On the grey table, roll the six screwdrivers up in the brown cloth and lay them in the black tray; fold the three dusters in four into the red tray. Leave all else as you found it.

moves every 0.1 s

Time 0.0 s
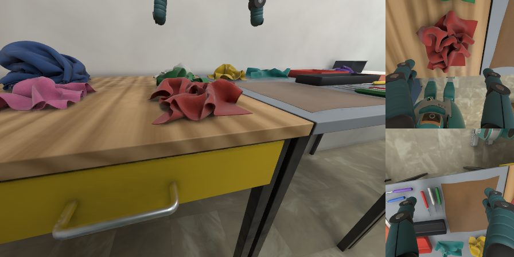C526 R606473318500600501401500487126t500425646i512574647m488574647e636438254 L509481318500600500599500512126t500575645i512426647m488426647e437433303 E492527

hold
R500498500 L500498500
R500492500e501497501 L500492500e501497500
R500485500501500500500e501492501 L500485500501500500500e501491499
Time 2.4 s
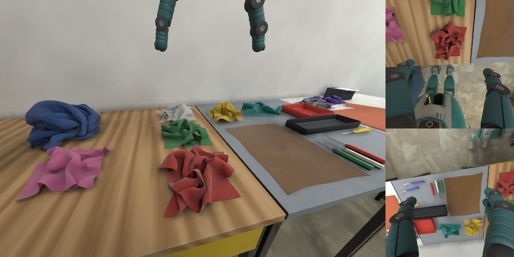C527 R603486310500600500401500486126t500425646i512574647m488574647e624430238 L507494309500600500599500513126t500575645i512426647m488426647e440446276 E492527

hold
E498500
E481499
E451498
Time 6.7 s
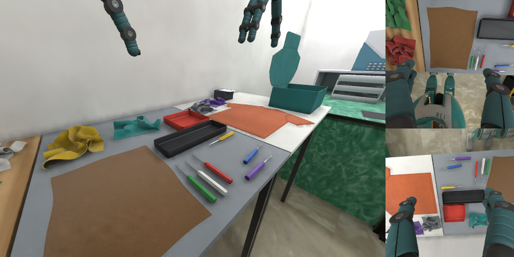C525 R548486351499600500424500435126t500425646i512574647m488574647e604431300 L467494298499600500576500564126t500575645i512426647m488426647e427446234 E460525

B507472505
B506474504
B505476503
B505479503
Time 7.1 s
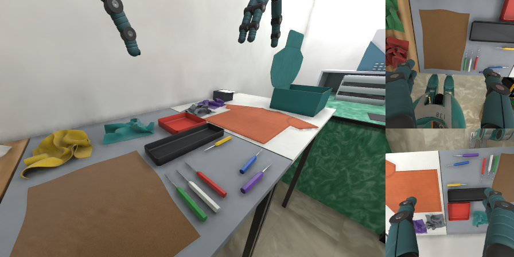C525 R547484353499600500423500436126t500425646i512574647m488574647e602429302 L465492302499600500577500564126t500575645i512426647m488426647e424444237 E460525

B504482503
B503486503
B503489502
B502492501
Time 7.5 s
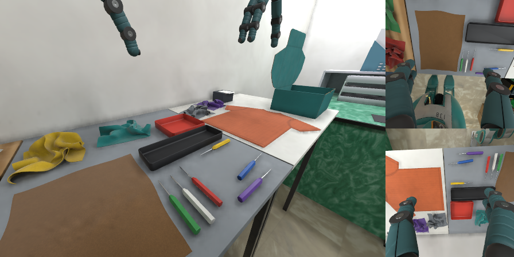C525 R541485356499600501424500435126t500425646i512574647m488574647e597430307 L460493304499600500577500564126t500575645i512426647m488426647e420445240 E460525

B501495501
hold
hold
hold
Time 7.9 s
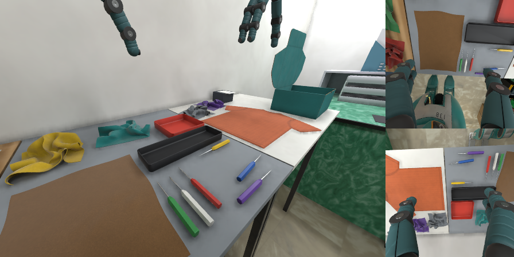C525 R540485356499600501424500435126t500425646i512574647m488574647e597430307 L459493303499600501577500564126t500575645i512426647m488426647e420445240 E460525

E509504
E532515
E563529
E587540
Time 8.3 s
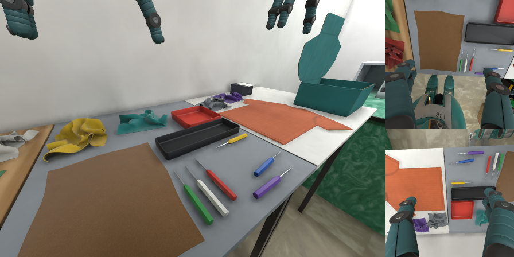C529 R556488347499600501417500445126t500425646i512574647m488574647e606433291 L469496305499600501584500554126t500575645i512426647m488426647e422448247 E469529

E594543
E579536
hold
hold
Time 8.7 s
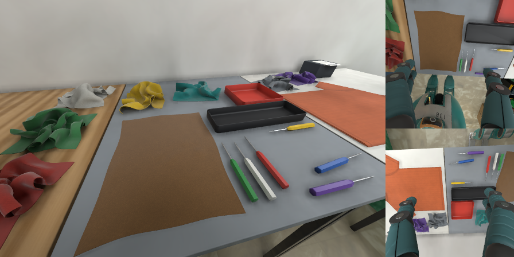C537 R599478322500600501403500476126t500425646i512574647m488574647e628423253 L503486312500600501597500523126t500575645i512426647m488426647e440439273 E487537

hold
hold
hold
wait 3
R502503498500498500500
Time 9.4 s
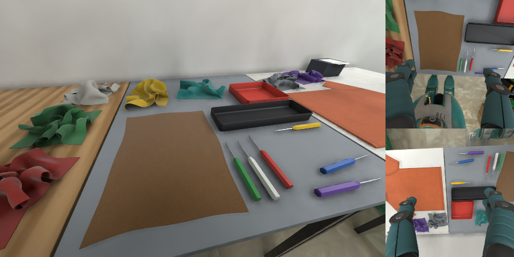C538 R602478320500600501402500478126t500425646i512574647m488574647e628423250 L505486312500600501598500521126t500575645i512426647m488426647e441438274 E488538

R505508493499495499500
R508515487498491499500
R508521481497486499500e514515490
R506529477497480498500e516520489
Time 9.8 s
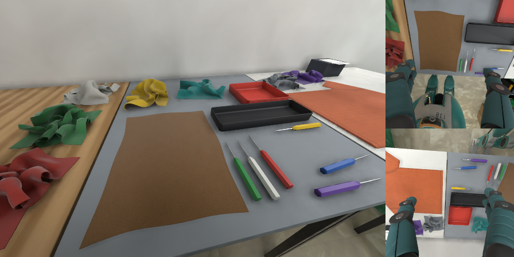C538 R605484315501600498406500465126t500425646i512574647m488574647e633428247 L505486312500600501598500521126t500575645i512426647m488426647e441438274 E488538

R501535475497475499500e518526490
R494540473496471500500e518533493
R485541473496468501500e517537498
R475541474497464502500e514541503
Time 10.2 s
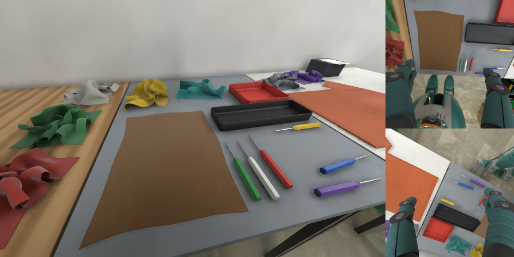C538 R602501303504600494429498430126t500425646i512574647m488574647e641442244 L505486312500600501598500521126t500575645i512426647m488426647e441439275 E488538

R466536477499461503500e509542509
R462532477500462503500e505539512
R461527479501464504500e500537513
R464520483502468504500
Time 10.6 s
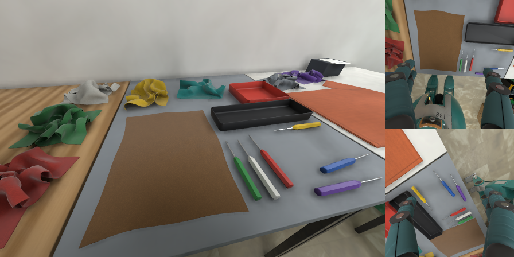C538 R586515293502600496479496402126t500425646i512574647m488574647e643459249 L505486312500600500598500521126t500575645i512426647m488426647e441439275 E488538

R469512486503473503500
R476510489502480502500
R485505494501488501500
R494502497500495501500
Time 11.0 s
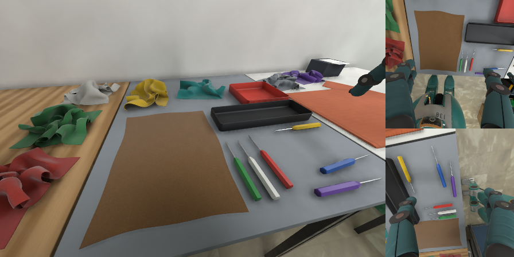C538 R576520289501600500509500400126t500425646i512574647m488574647e641467254 L505486312500600501598500521126t500575645i512426647m488426647e441438274 E488538

hold
hold
hold
R500502500500500500500t500502500i500498500m500498500 L495502498500496500500t500497500i500503500m500503500
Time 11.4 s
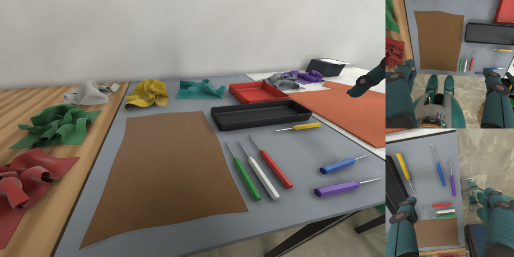C538 R575520288500600500512500401126t500425646i512574647m488574647e641467253 L505486312500600501598500521126t500575645i512426647m488426647e441438274 E488538

R499505500t500511500i500489500m500489500 L489504495500492500500t500489500i500511500m500511500
R498508499500499500500t500512500i500488500m500488500 L483507491500487500500t500488500i500512500m500512500
R498510498t500510499i500489499m500489499 L480508489500484500500t500490500i500511500m500511500
R499511498500499500500t500507499i500490499m500490499 L478509489499482500500t500493500i500511500m500511500
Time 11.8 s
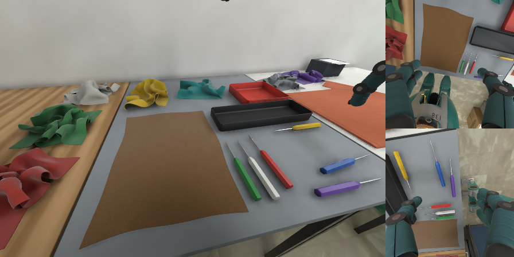C538 R575522288500600500513500401109t500436646i512562647m488562647e641469253 L500488309500600501594500535110t500564646i512437647m488437647e433439273 E488538

R499510498t500506500i500489500m500489500 L477508489499482500500t500494500i500511500m500511500
R499511498500499500500t500506500i500488500m500488500 L477509489499482500500t500494500i500511500m500511500
R499511498t500506500i500487500m500487500 L477509488500482500500t500494500i500511500m500511500
R499511498500499500500t500508500i500488500m500488500 L477508488500482500500t500493500i500511500m500511500
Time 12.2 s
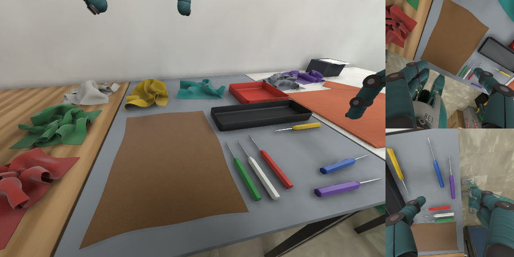C538 R574528287500600500514500401085t500445646i512547647m488547647e641472253 L489492304500600501579500562087t500555646i512452647m488452647e422440270 E488538

R499511498500499500500t500508500i500488500m500488500 L478508489499482500500t500492500i500511500m500511500
R499511498500499500500t500509500i500488500m500488500 L478509489499482500500t500491500i500512500m500512500
R499510498500499500500t500509500i500488500m500488500 L477509489500482500500t500491500i500512500m500512500
R499510498500499500500t500509500i500489500m500489500 L477508489500482500500t500491500i500506500m500506500
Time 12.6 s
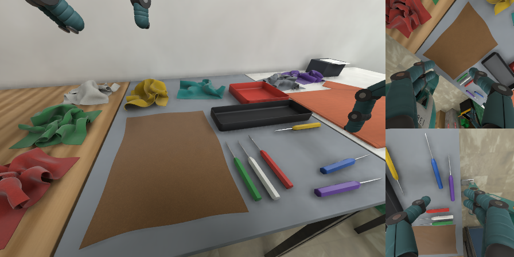C538 R574533286500600500515500401061t500455646i512533647m488533647e641475253 L479496299500600501559499581063t500545646i512466647m488466647e411441265 E488538

R498511498500499500500t500509500i500495500m500495500 L477508488499482500500t500491500i500506500m500506500
R498511498500499500500t500512500i500495500m500495500 L478508488499482500500t500489500
R499511498500499500500t500512500 L478509489500482500500t500496499i500501499m500501499
R499511498t500502500 L477509489500482500500t500494498i500507498m500507498
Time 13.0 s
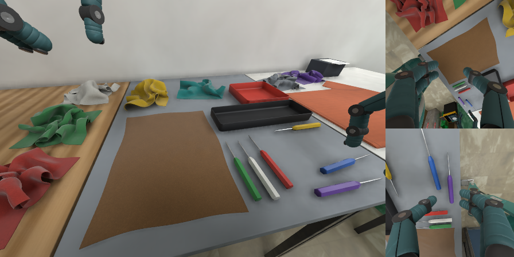C538 R573537286500600500517500401041t500468646i512526647m488526647e641478253 L469500294500600501535499594047t500534646i512471647m488471647e402442259 E488538

R499511498500499500500t500508498i500492498m500492498 L477508489499482500500t500496500i500501500m500501500
R499511498500498500500t500502500i500499500m500499500 L477508489499482500500t500494499i500504499m500504499
R498511498t500510498i500494499m500494499 L478509489500483501500t500486497i500509498m500509498
R499511498t500502501i500504501m500504501 L478509489500483501500t500498500i500501500m500501500
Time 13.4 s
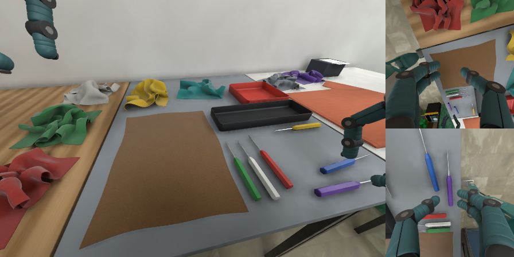C538 R573542285500600500519500402031t500473645i512522646m488522646e640482252 L459503289500600500508500600034t500527644i512476645m488476645e394443252 E488538

R499510499500499500500 L478508489500482500500t500502501i500496501m500496501
R499509499t500498501i500504501m500504501 L481506490500485500500
R499507499 L485505493499489500500
R500505499 L489504495499491500500
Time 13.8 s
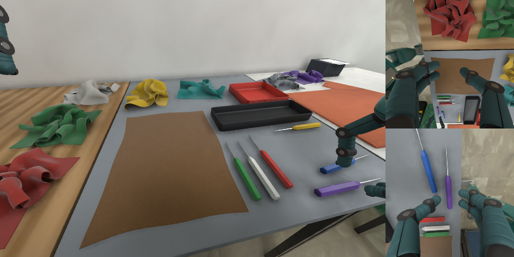C538 R572546284500600500520500402033t500474646i512525647m488525647e640484252 L451506285500600500487500599038t500528645i512473646m488473646e387443245 E488538

R500503500 L493503496500494500500
R500502500 L496501498500497500500e498496496
hold
hold
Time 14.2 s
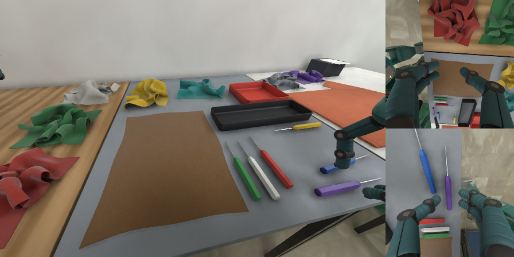C538 R572547284500600500520500402034t500474646i512525647m488525647e640485252 L449507284500600500480500598039t500529645i512472646m488472646e386442243 E488538

hold
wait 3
R499502500t500502499i500498499m500498499
R499505500t500510497i500492498m500492498
R499508499t500502499i500498499m500498499
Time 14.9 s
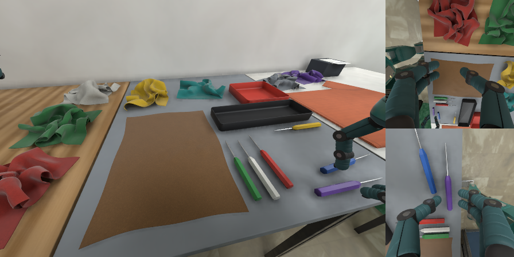C538 R572548284500600500520500402028t500477645i512522646m488522646e640486252 L449507284500600500480500598039t500529645i512472646m488472646e386442243 E488538

R499511499500499500500t500509497i500493498m500493498
R498512499t500499502i500500501m500500501
R498511499t500504500i500496500m500496500
R499509499t500496502i500503501m500503501
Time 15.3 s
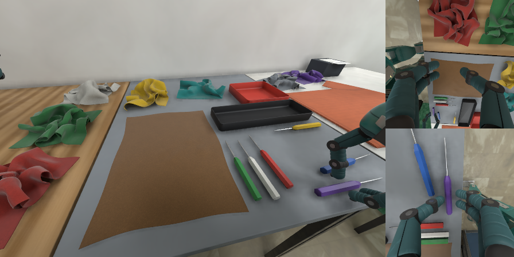C538 R571553284500600500521500402021t500481644i512519646m488519646e639489251 L449507284500600500480500598039t500529645i512472646m488472646e386442243 E488538

R499507500i500502501m500502501
R499506500t500497501i500502501m500502501
R499504500
R500502500
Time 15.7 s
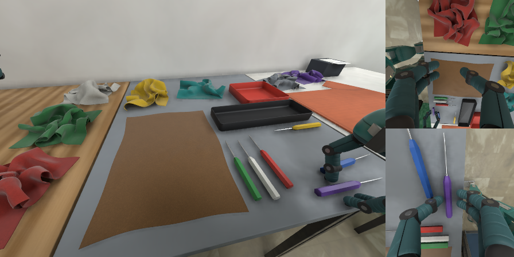C538 R571555284500600500521500402025t500479645i512521647m488521647e638491251 L449507284500600500480500598039t500529645i512472646m488472646e386442243 E488538

hold
hold
R500501501
R499502502
R499501502
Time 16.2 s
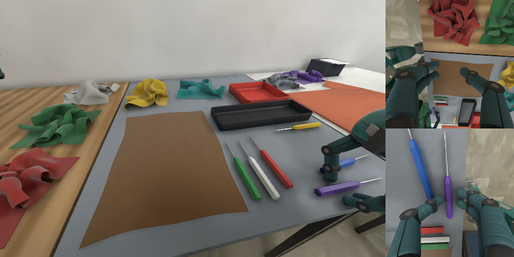C538 R571556284500600500521500402024t500479645i512520647m488520647e638491251 L449507284500600500480500598039t500529645i512472646m488472646e386442243 E488538

hold
hold
Rt500499501
Rt500503501i500496500m500496500
Rt500504500i500495500m500495500
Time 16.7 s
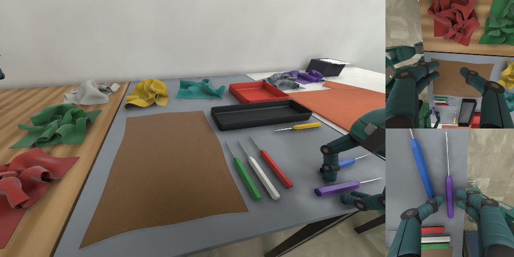C538 R571556285500600500521500402021t500480646i512519647m488519647e638491251 L449507284500600500480500598039t500529645i512472646m488472646e386442243 E488538

Rt500505500i500495500m500495500
Rt500505500i500495500m500495500
Rt500505500i500495500m500495500
Rt500505500i500495500m500495500
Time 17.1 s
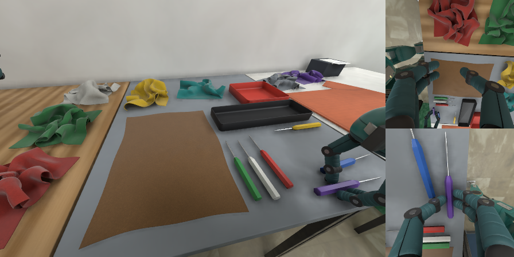C538 R571555285500600500521500402012t500485646i512514647m488514647e638491251 L449507284500600500480500598039t500529645i512472646m488472646e386442243 E488538

Rt500501500i500499500m500499500
Rt500504498i500497498m500497498
Rt500506497i500496498m500496498
hold
Rt500506498i500496499m500496499 L500500500
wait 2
R500499499
R500496499
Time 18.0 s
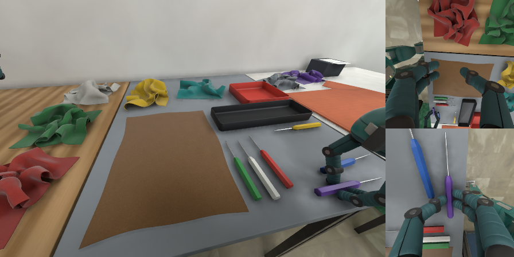C538 R571555284500600500521500402009t500486645i512513647m488513647e638491251 L449507284500600500480500598039t500529645i512472646m488472646e386442243 E488538

R500492500
R500489500i500496499m500496499
R500488500t500503499i500497499m500497499
R500488501t500503499i500497499m500497499
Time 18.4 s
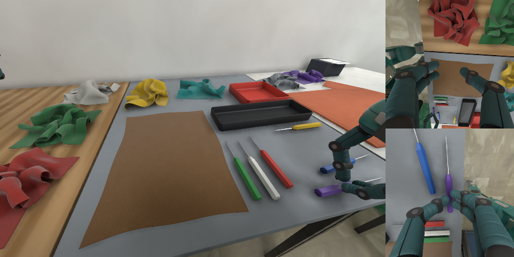C538 R571550284500600500521500402000t500491643i512509645m488509645e638489252 L449507284500600500480500598039t500529645i512472646m488472646e386442243 E488538

R500490501t500499502i500499501m500499501
R500492500t500500502i500498501m500498501
R500494500t500501502i500498501m500498501
R500496500t500504500i500496500m500496500
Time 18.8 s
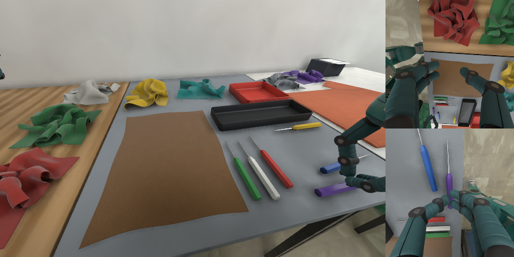C538 R571547284500600500521500402000t500492645i512507646m488506646e639487253 L449507284500600500480500598039t500529645i512472646m488472646e386442243 E488538

Rt500502499i500498499m500498499
Rt500505497i500496498m500496498
Rt500508496i500494497m500494497
R500500500t500507497i500495498m500495498
Rt500496503i500505503m500505503
Rt500474508i500530508m500530508
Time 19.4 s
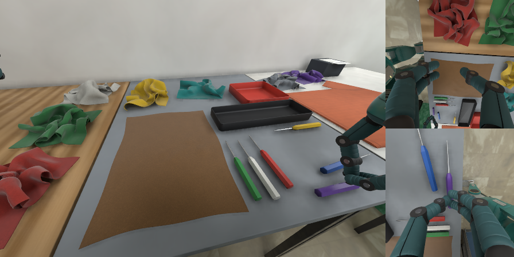C538 R571547284500600500521500402000t500493646i512507647m488507647e639486253 L449507284500600500480500598039t500529645i512472646m488472646e386442243 E488538

Rt500448507i500553506m500553506
Rt500441500i500561498m500561498
Ri500540494m500540494
Rt500477494i500522494m500522494
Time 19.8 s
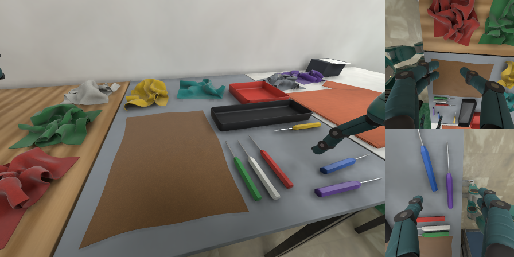C538 R571547284500600500521500402116t500433649i512566649m488566649e639486253 L449507284500600500480500598039t500529645i512472646m488472646e386442243 E488538

Rt500488496i500510497m500510497
Rt500492497i500506498m500506498
Rt500501499i500498499m500498499
R500501500t500511499i500489499m500489499
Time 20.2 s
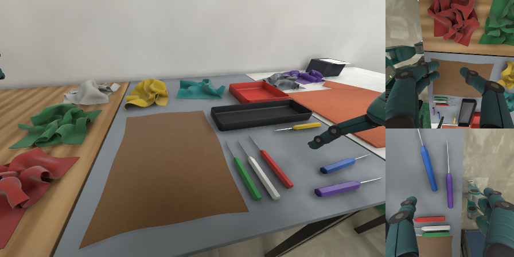C538 R571547284500600500521500402126t500426646i512572647m488572647e639486253 L449507284500600500480500598039t500529645i512472646m488472646e386442243 E488538

Ri500489500m500489500
R500502500t500511499i500489499m500489499
R501502500t500508500i500489500m500489500
Rt500507500i500489500m500489500
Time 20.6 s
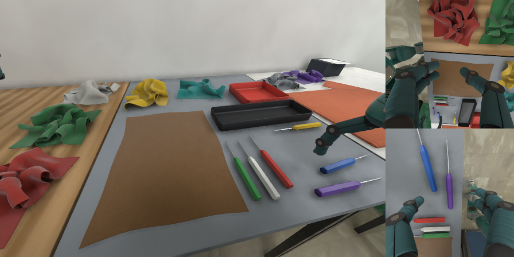C538 R571548284500600500521500402100t500440646i512557647m488557647e639487253 L449507284500600500480500598039t500529645i512472646m488472646e386442243 E488538

R500501500t500505500i500488500m500488500
R500502500t500506500i500488497m500488497
Rt500507500i500488493m500488493
R501502500t500508500i500487486m500487486
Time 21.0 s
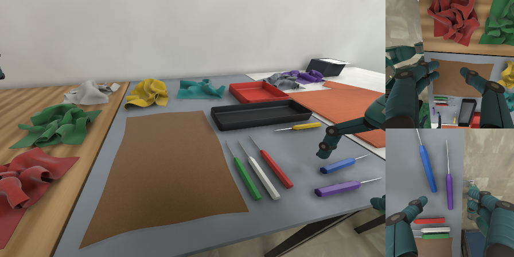C538 R571548284500600500521500402074t500449646i512539642m488539642e639487252 L449507284500600500480500598039t500529645i512472646m488472646e386442243 E488538

Rt500509498i500488487m500488487
R500501500t500509494i500490491m500490491
R500501500t500509491i500490497m500490497
R500502500t500510487i500494499m500494499
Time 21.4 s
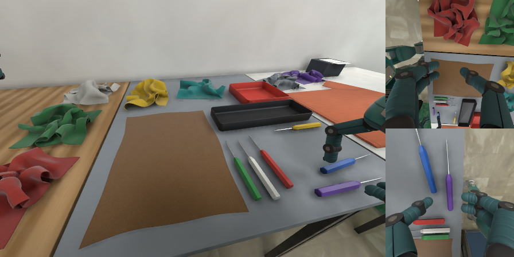C538 R571549284500600500521500402048t500461639i512526631m488526631e639487252 L449507284500600500480500598039t500529645i512472646m488472646e386442243 E488538

Rt500511489i500495500m500495500
R500502501t500509493i500496500m500496500
Rt500507498
R501502500t500506500
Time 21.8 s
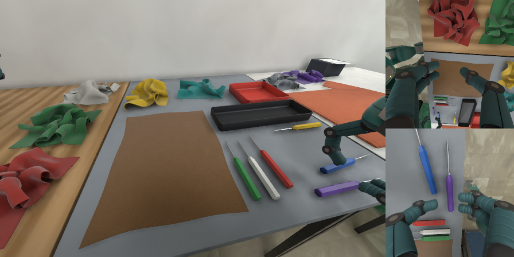C538 R571550285500600500521500402032t500472630i512522631m488522631e639488252 L449507284500600500480500598039t500529645i512472646m488472646e386442243 E488538

Rt500505500
R500501500t500504499i500499499m500499499
R500502500t500505498i500497498m500497498
Rt500500499i500499500m500499500
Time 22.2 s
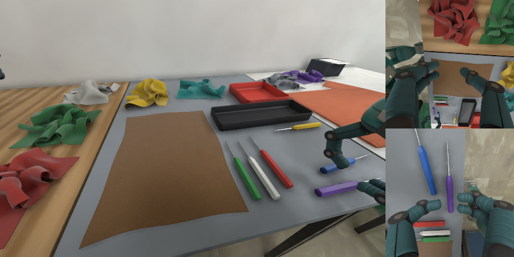C538 R571550285500600500521500402026t500477629i512520630m488520630e639488252 L449507284500600500480500598039t500529645i512472646m488472646e386442243 E488538

R500502500t500502499i500498499m500498499
Rt500500501i500502501m500502501
R500502500
hold
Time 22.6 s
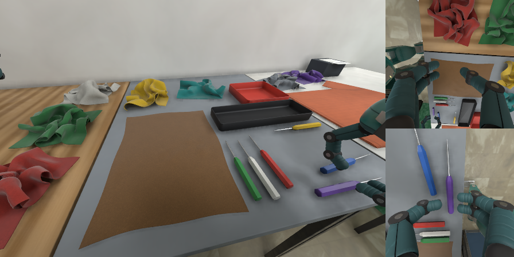C538 R571551285500600500521500402026t500478629i512521630m488521630e639488252 L449507284500600500480500598039t500529645i512472646m488472646e386442243 E488538

R501502500
hold
hold
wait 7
R498501499
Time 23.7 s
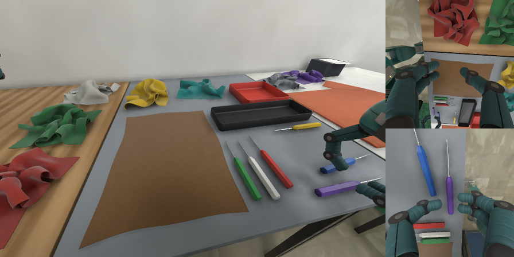C538 R572552285500600500521500402026t500478629i512521631m488521631e639488251 L449507284500600500480500598039t500529645i512472646m488472646e386442243 E488538

R496502499
R494504499
R493505499
R493505499
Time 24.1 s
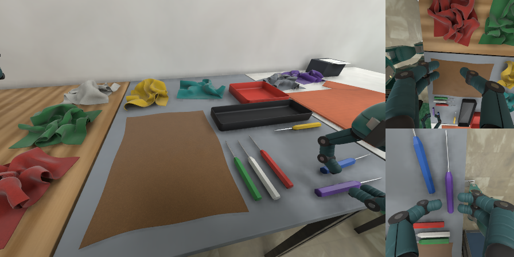C538 R569553284500600500521500402026t500478629i512521631m488521631e637491253 L449507284500600500480500598039t500529645i512472646m488472646e386442243 E488538

R495506499
R498508499
R499509499
R500508500
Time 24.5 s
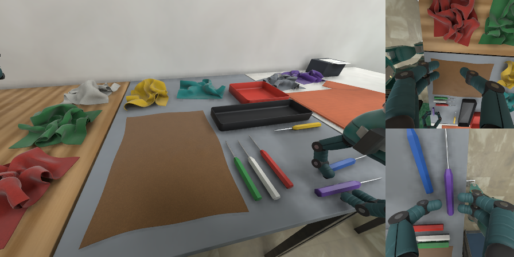C538 R568557284500600500521500402026t500478629i512521631m488521631e636494253 L449507284500600500480500598039t500529645i512472646m488472646e386442243 E488538

R500507500
R500505500
R500503500
hold
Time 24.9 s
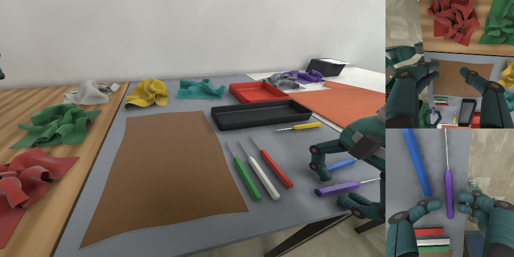C538 R568559284500600500521500402026t500478629i512521631m488521631e636495252 L449507284500600500480500598039t500529645i512472646m488472646e386442243 E488538

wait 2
R500501500
R500502500
R500502500
hold
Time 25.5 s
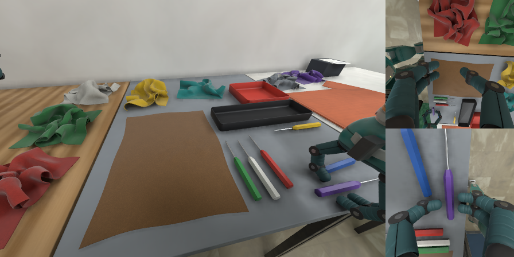C538 R568559284500600500521500402026t500478629i512521631m488521631e636496252 L449507284500600500480500598039t500529645i512472646m488472646e386442243 E488538

hold
R500501500
R500502500
hold
hold
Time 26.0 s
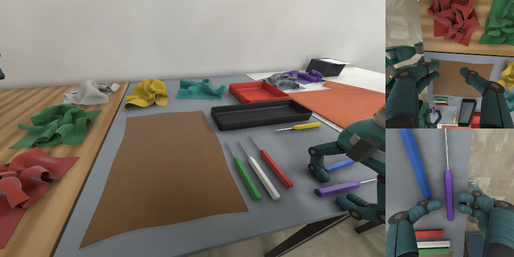C538 R568560284500600500521500402026t500478629i512521631m488521631e636496252 L449507284500600500480500598039t500529645i512472646m488472646e386442243 E488538

hold
R500502500
hold
R500502500
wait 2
Rt500505500i500495500m500495500
hold
R500501500
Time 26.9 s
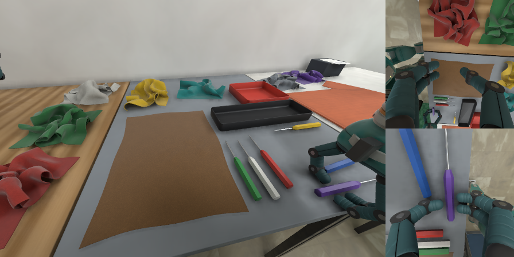C538 R568560284500600500521500402020t500481629i512518630m488518630e636496252 L449507284500600500480500598039t500529645i512472646m488472646e386442243 E488538

Rt500503501i500496501m500496501
Ri500496501m500496501
Rt500502500i500495500m500495500
Rt500500501i500495500m500495500
